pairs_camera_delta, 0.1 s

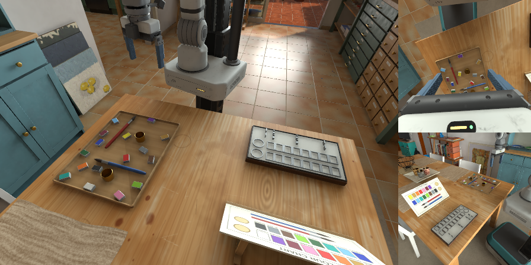R -172 -239 660, -1 72 70, 86 37 -36, 110. Camera 574, 1 -72 -70

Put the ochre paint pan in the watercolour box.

position x=+0 y=+0 z=+0 grip=-40
